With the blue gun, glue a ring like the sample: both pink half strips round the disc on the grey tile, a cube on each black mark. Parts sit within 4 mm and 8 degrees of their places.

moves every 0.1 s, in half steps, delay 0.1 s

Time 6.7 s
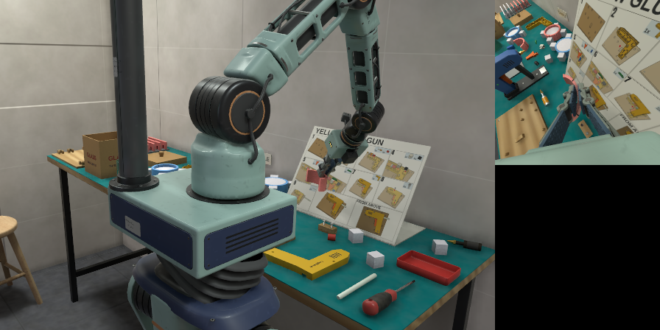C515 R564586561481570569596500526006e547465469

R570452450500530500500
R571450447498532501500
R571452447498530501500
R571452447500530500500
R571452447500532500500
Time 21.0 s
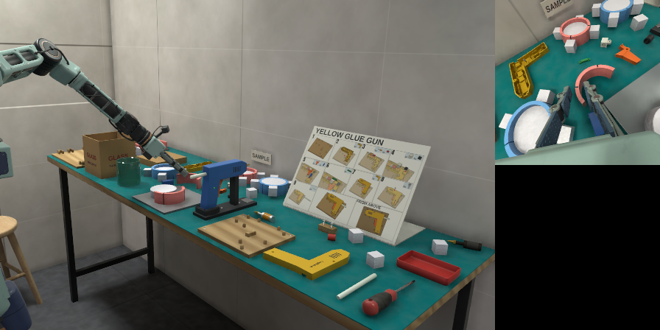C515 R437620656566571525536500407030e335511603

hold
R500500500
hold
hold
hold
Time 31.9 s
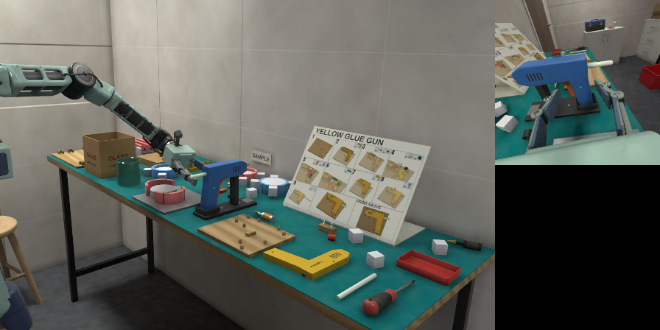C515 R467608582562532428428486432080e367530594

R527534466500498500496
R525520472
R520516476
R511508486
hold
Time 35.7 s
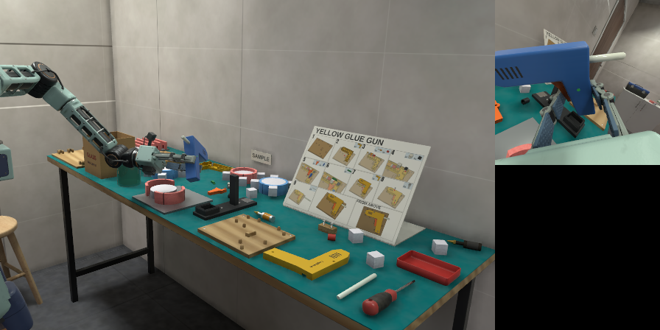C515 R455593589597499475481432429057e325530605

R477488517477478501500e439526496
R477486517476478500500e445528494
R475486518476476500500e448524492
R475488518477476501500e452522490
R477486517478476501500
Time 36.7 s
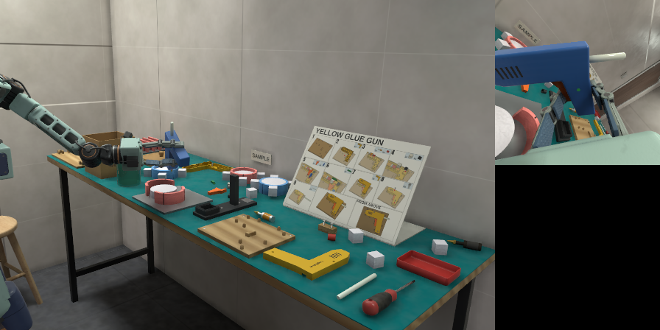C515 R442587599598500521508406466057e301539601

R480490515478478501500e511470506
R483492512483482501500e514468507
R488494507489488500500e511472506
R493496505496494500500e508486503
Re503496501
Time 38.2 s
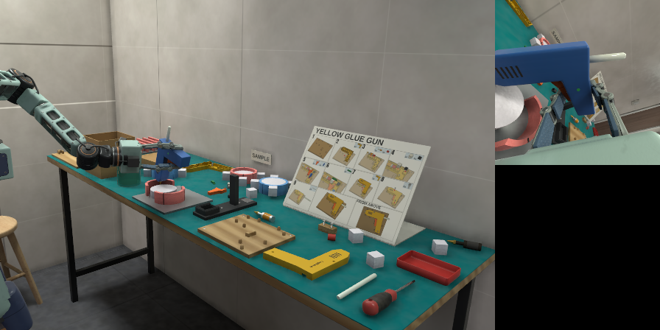C515 R440592602592508539514402488057e310535604

hold
R499498498501500502490
hold
hold
R500500500
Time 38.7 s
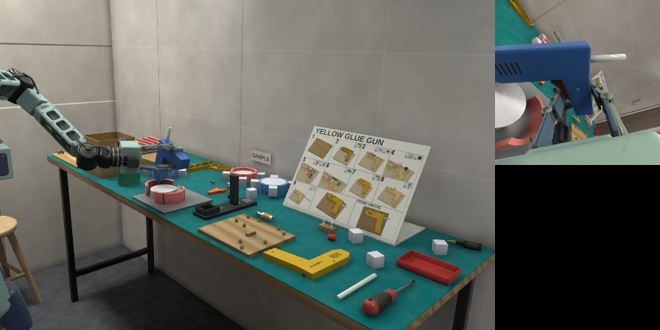C515 R440592602592509539515402488053e310535604

hold
hold
hold
R492498497
R486498493
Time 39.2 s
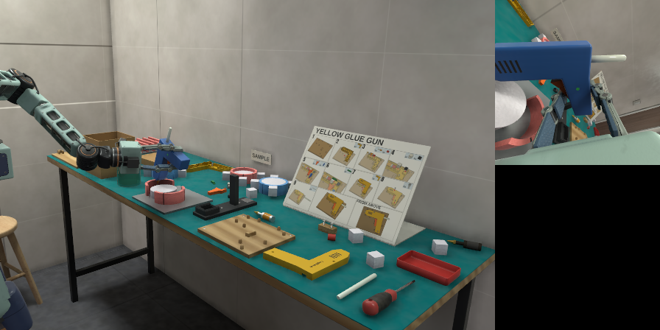C515 R439593602592509539515402488053e310535604

R484498489
R486498489
R492498492
R498496496499500498509
R503478497
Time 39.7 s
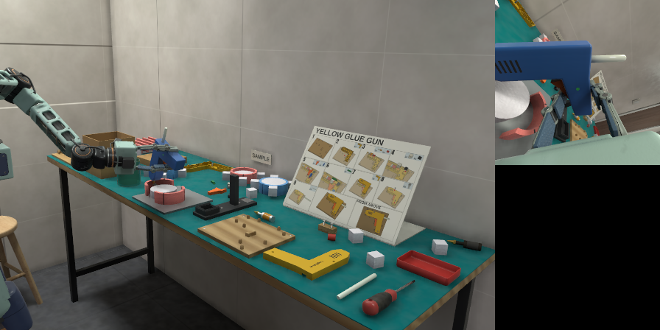C515 R436592600592509539514402489056e308534603

R507456490
R521454469503500501504e541456508
R540466446
R556482428
R562496416500500500500e662454497
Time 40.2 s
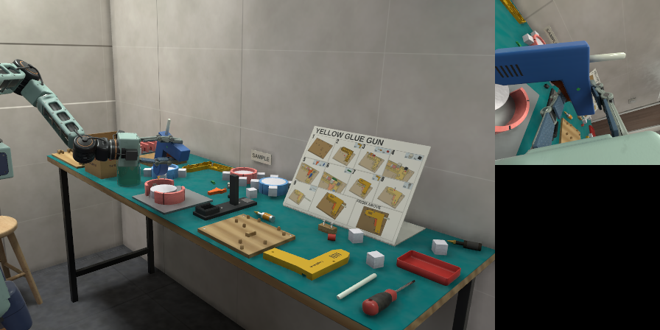C515 R444583589592508539514402488056e321529605

R558504418e678444483
R555504426e639470474
R527520458e581504480
R505536491
R494538507
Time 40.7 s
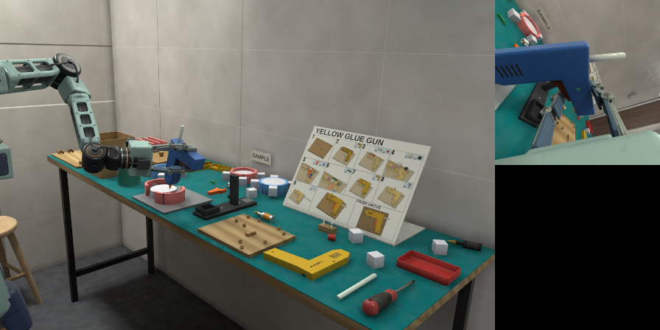C515 R455588575591508540514402488056e352524601

R493528510
R495514504
R498504501
hold
R500498500501500502490
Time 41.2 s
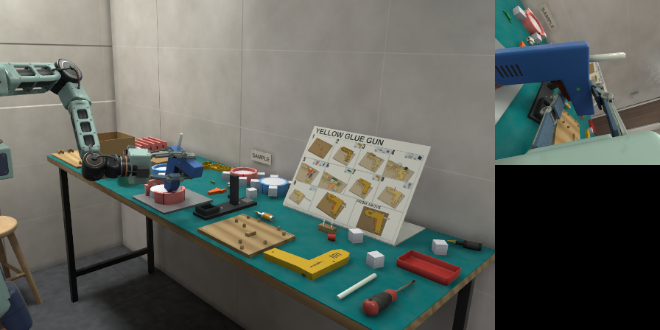C515 R454592576592508539514402488056e352526601

hold
hold
R500500500502500499496
R503500501
R509498505500500500500
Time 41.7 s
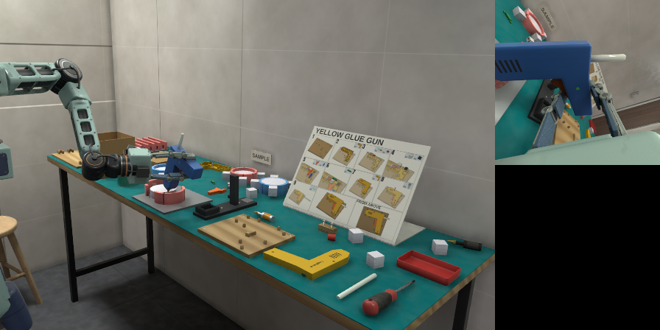C515 R454592576592508539514402488054e352526601

R513498510
R514498511
R510498509500500500493e496500502
R504498505500500500504
R502488499503500501508
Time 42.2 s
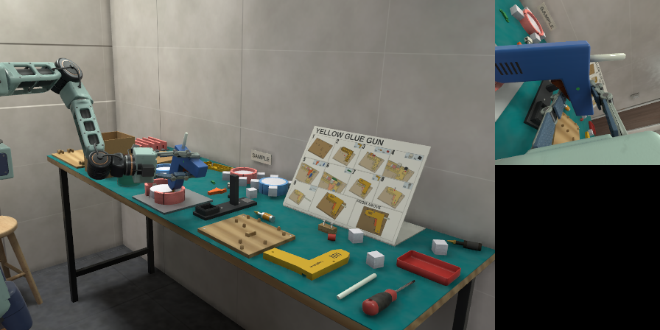C515 R457592579592509539514402489053e352526601

R502466495
R506456493504504500504
R508462494511510500500
R510478498519518498500e493476499
R510494498523522499500
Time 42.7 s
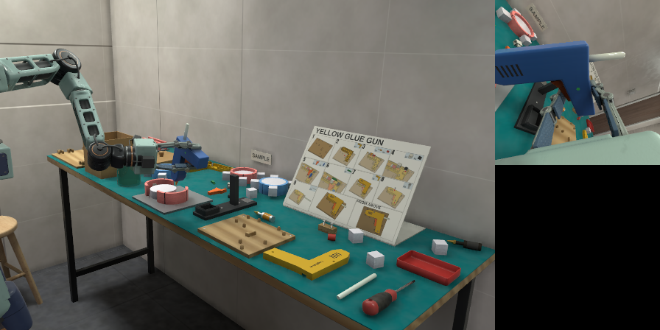C515 R459584577594505533513403480056e351518600

R509504500525524498500
R511510500526524500500
R511510500526524500500
R510508498526524500500
R510510498526524500500
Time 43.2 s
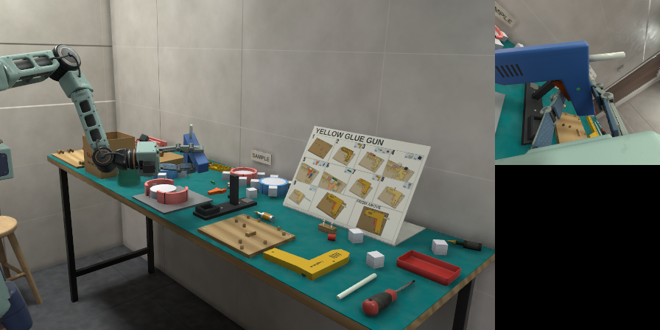C515 R462586577599498510503411455056e352515600

R510510498526524500500
R511508500526524500500
R511508500526522500500
R510510498526522500500
R510510498526524500500
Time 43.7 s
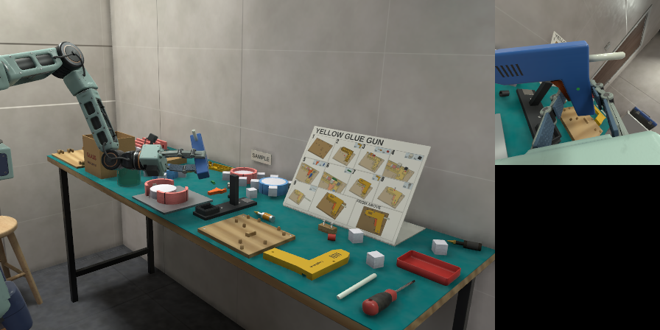C515 R464589576599498486489424436056e356513598

R511510500526524500500
R511508500526524500500
R510508498526524500500
R510508498526522500500
R510508498526522500500
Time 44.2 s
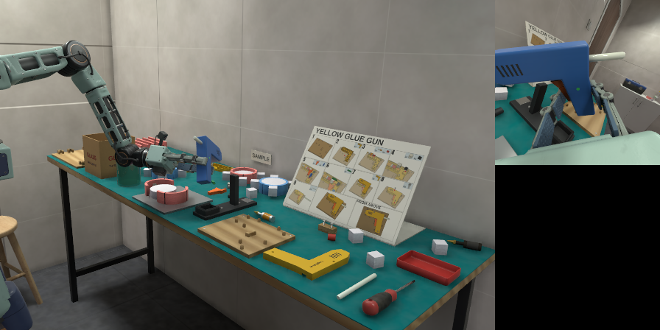C515 R467592576593504463472441424056e362511595

R511510500525524498500
R511510500527524497500
R510510498527522497500
R510508498525522498500
R510510498526522500500
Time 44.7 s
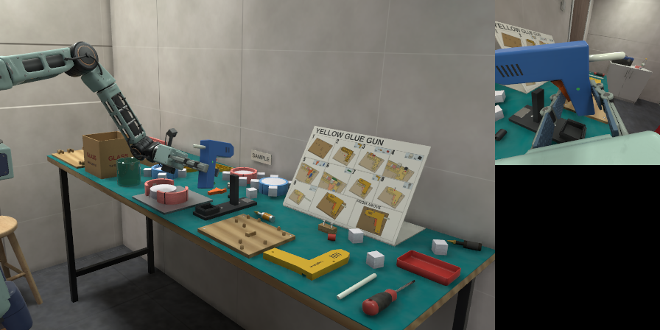C515 R470595575582514444452461421056e370512591

R511510500526524500500
R508508499525524498500
R508514499525522498500
R510524498523520499500
R508534499517516499500
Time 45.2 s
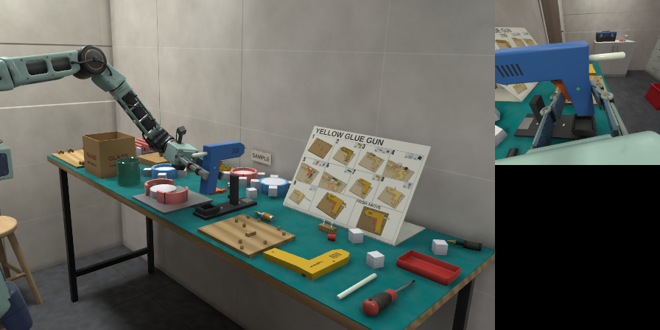C515 R472600575567528432434480427056e378515586

R504544500510508498500
R500536500
R498516501
hold
hold
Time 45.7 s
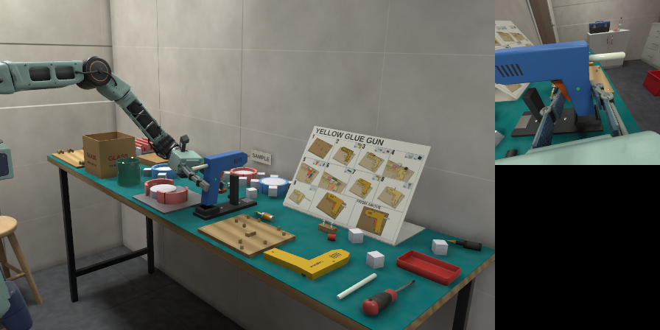C515 R473607575565531430432483429056e380521585

R501498502500502500500
hold
R500500500
hold
R497508499499500498500
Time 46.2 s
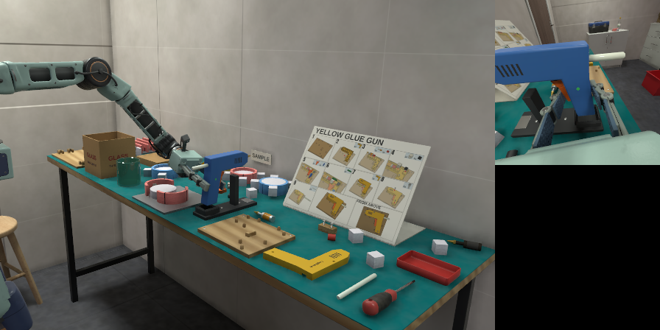C515 R473607575564531430431483430056e381522585

R496524495497498497500
R496534495496498495500
R497534499
R497526499
R499510498
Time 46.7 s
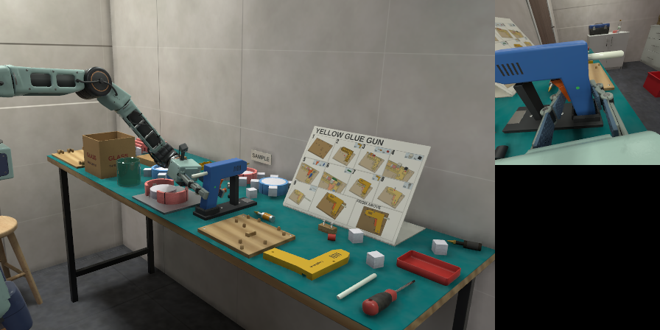C515 R472614574565527429431483430056e380530586

hold
hold
R500500500500500500500
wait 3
R500500500500500500520
hold
hold
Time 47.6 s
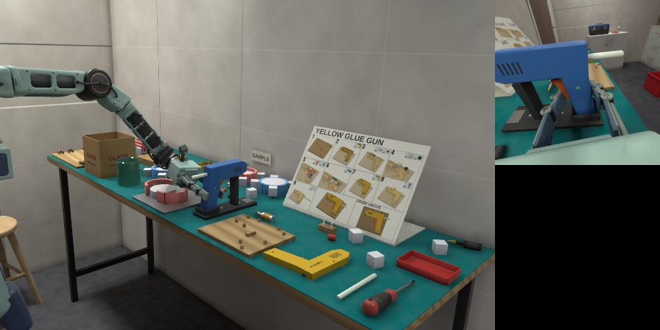C515 R472614574565527429431483430061e380531585

hold
hold
hold
R494496507
R480490520
R465482535501498502500
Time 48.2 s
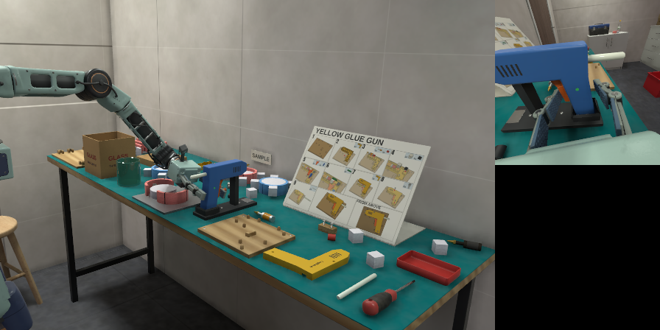C515 R471614575565527429431483430076e379530586

R453474551502494504500
R447474558502488505493
R449486553504480509500
R455498546505472511488
R459502542504470514500
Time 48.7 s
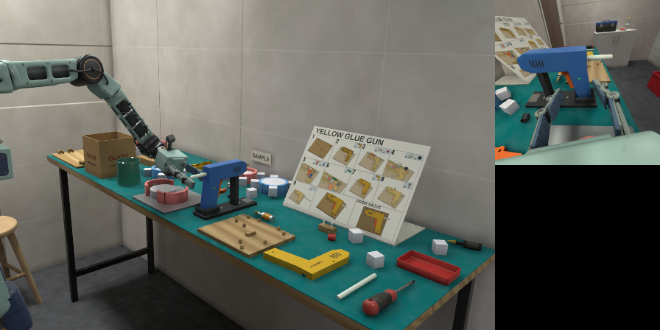C515 R458609589572533439442481421067e369515592

R459502542504470514494
R457502543506468513500
R457502541506468513494
R457502541506470513500
R457504543504470514494
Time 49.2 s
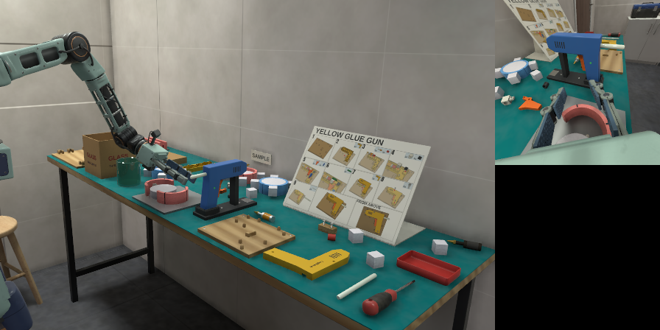C515 R446609600583544465471480406051e360500593

R457504543504468514500
R457502543506468513494
R459502540506470513500
R457502543505468515494
R459502540504468514500e481466491
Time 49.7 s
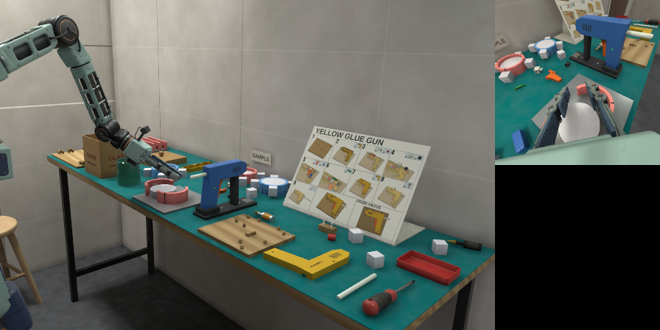C515 R435610612583556494503484401038e353489591

R457502541506470513494
R455504542506470513500
R457504541504468514494
R458504538504468514500e538472468
R457502541506468513494e560474457
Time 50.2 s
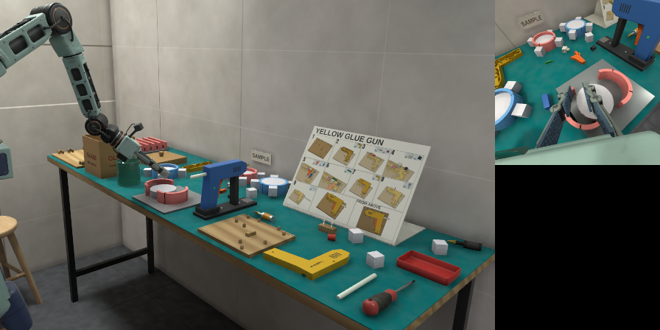C515 R423610624573565520535490407023e355481586

R461502541506470513500e560482457
R464502538506472513497e553488462
R470502531504476509500e548492466
R481502517502484505500e539498474
R491500508502492504500
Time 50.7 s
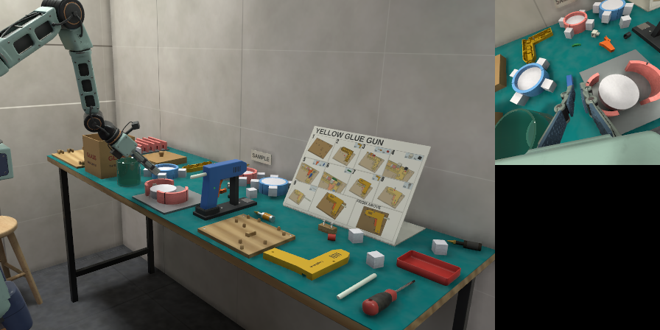C515 R413611634559570540557499418015e368478577

hold
hold
hold
R497520508e515520504
R490540513e530542509
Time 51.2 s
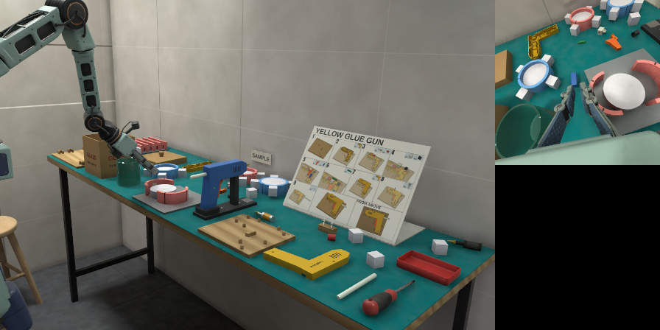C515 R412612635557571542559500419015e370479577

R493550510e539550505
R500544500e542546497
R508526488e538528488
R514508481e532510479
R517502475e534504472
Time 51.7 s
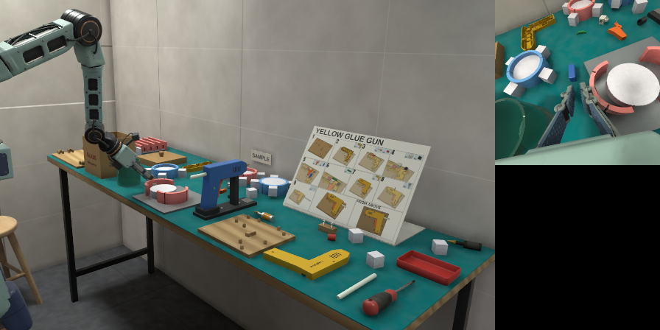C515 R412621634557571541559500419015e380489575

R518502470e531502471
R516502471e532502469
R517500473e533504466
R518500472e528502468
R518500472
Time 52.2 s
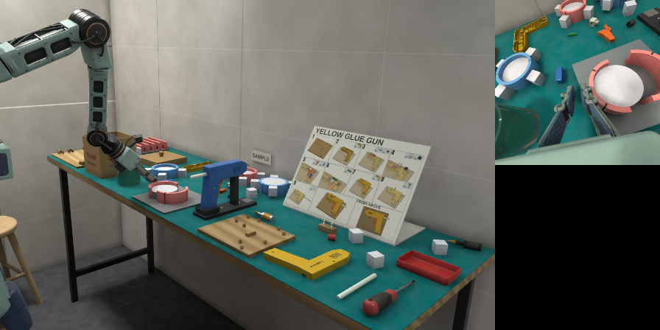C515 R417621626557571541559500419015e388490567

R517500475
R515500478
R514500481
R511500484
R507500490
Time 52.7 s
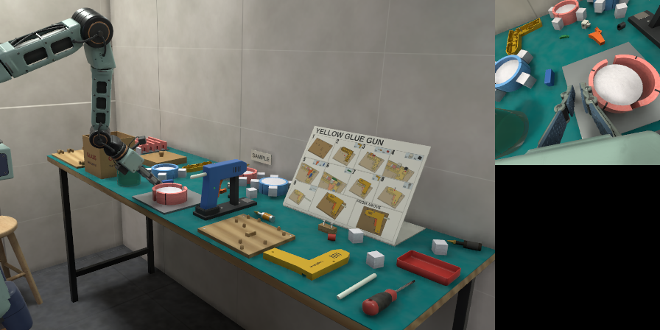C515 R421621621557571542559500419015e391489562

R502498499
R494480507
R493460510
R507446490
R526446465
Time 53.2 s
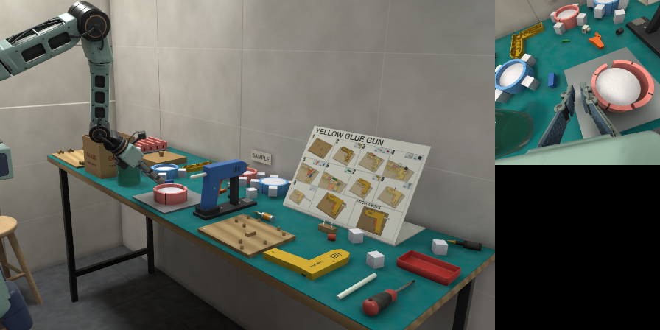C515 R421614620557571541559500419015e389482560

R545460439
R555480421e532480418
R561494414e541494410
R559504415
R559514415e538514411
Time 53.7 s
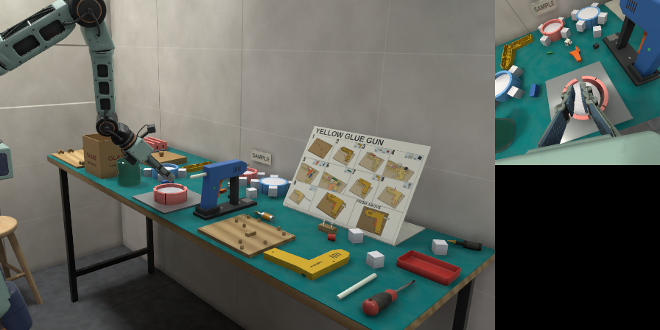C515 R436608600557571542559500419015e396477539

R558522418e540526406
R550532430e536534423
R540542446500500500500
R523548468
R505546491
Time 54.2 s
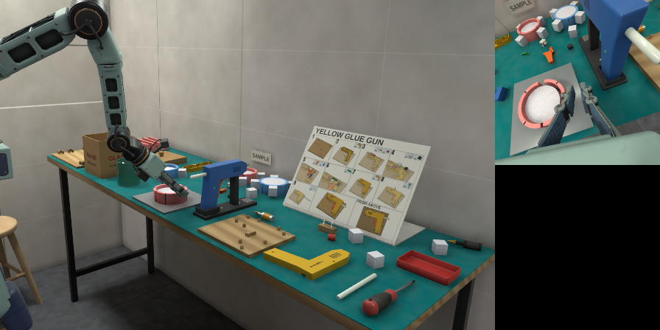C515 R448617584557571542559500419015e405486521

R493528510
R487508521
R483500525
R481500526
R484500522
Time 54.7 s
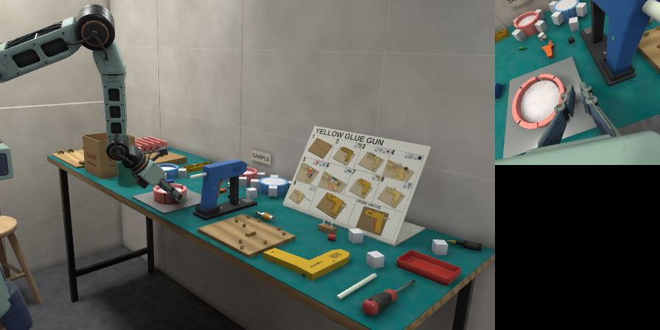C515 R445621588557571542559500419014e406490525

R486500519
R493500510
hold
hold
hold
R506482493
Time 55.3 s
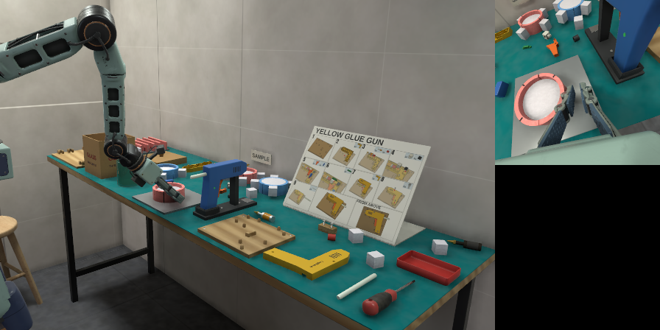C515 R443621591557571542559500419015e406490528

R510462489500500500503
R510440489500498500500
R512426493500494500511
R521416493500488500500e457426466
R529414492498484501512
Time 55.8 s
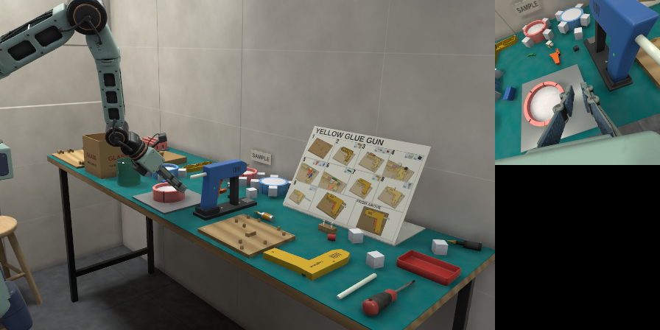C515 R446606589556570544562500421026e398475521

R533414490499482503500
R536414488501480502517
R542418486502476499500
R546426486500472500522
R552446484500470500500
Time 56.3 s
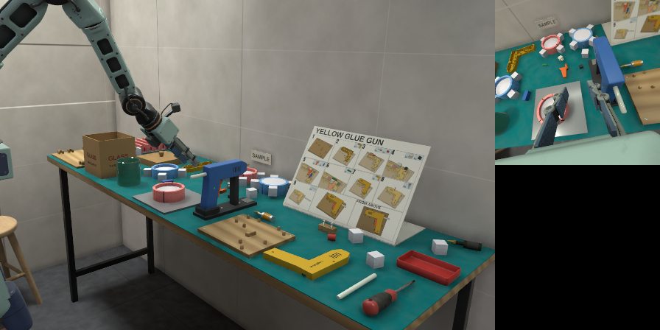C515 R456583586546571553576500435050e390466501

R556462482500468500523
R556482482503468501500
R552494484503470501515
R540504487502476499500
R526506491502484499500
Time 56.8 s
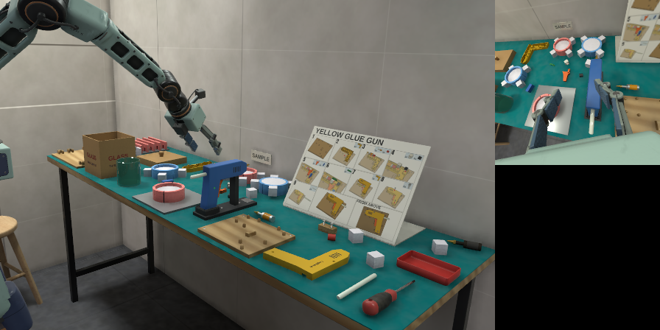C515 R471575581529571564591500459084e397485480

R512506497502492499500
R504502498500498500500
hold
hold
hold
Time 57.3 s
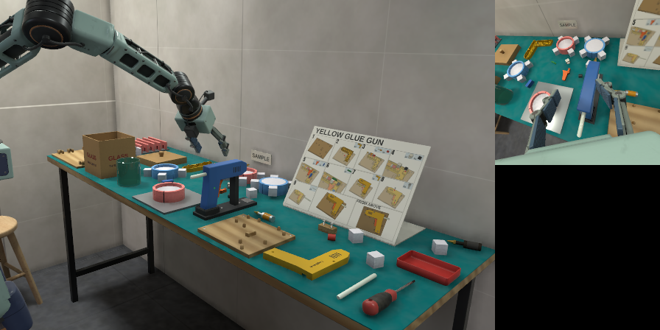C515 R473576580525571566593500464084e398489479

B500499500
B501497500
B502495500
B503492500
B504490500
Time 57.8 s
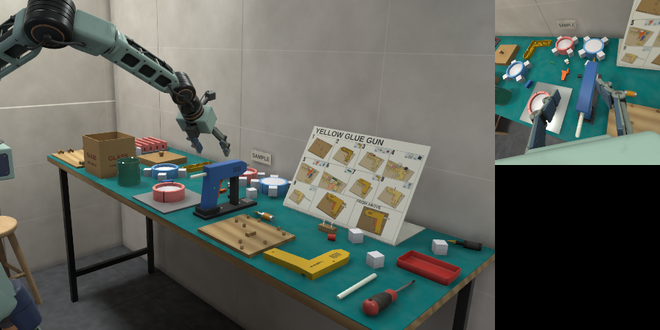C515 R475576579525571566593500464084e400489478

B504488500
B504486500
B505484501
B507482501
B507480500
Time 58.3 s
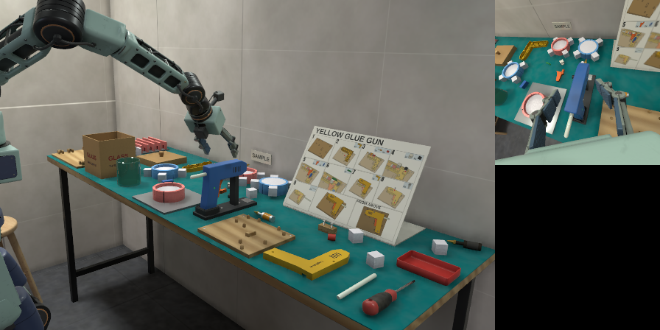C515 R483576575525571566593500464084e408489474

B507478500
R500500500 B508477500
B509475501
B510473501
B510471500
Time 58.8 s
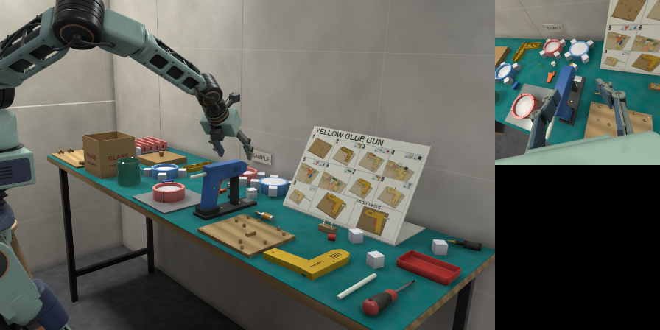C515 R495576569525571566594500465084e420489467

B510470500
B511468501
B511467501
B511466500
B512465500
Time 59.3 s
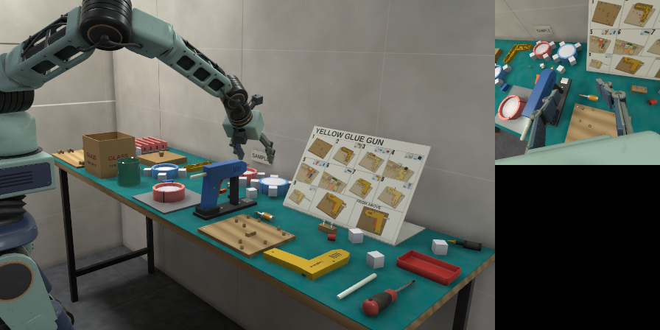C515 R511576560525571566594500465084e437489458

B513464501
B513462501
B513462501
B513462500
B513462500
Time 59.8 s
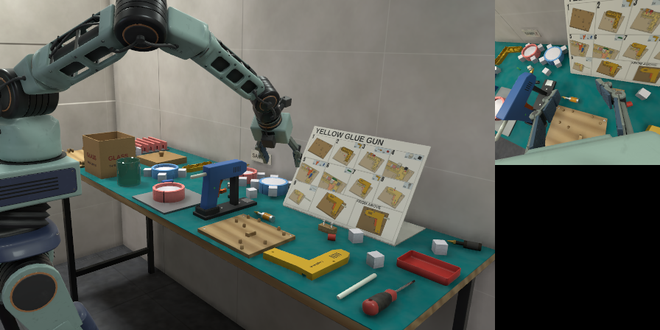C515 R530576550525571566594500465084e456489448

B514461501
B514460501
B514460501
B514460501
B514460501
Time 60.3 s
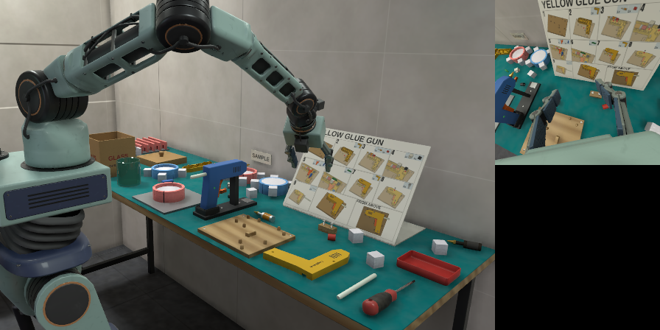C515 R550576539524571566594500465084e477489437

B513460500
B513461500
B513462501
B513463501
B513462501
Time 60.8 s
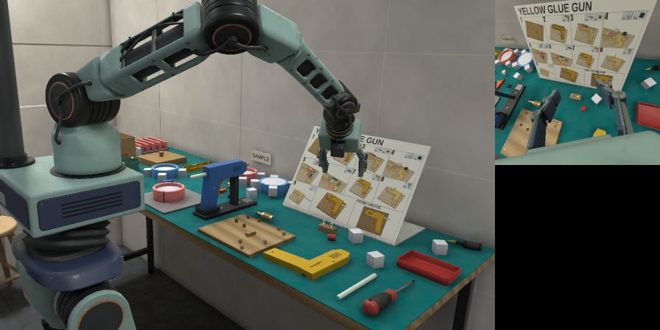C515 R570576529524571566594500466084e497489427

B513463500
B512465500
B512466501
B511467501
B511467500
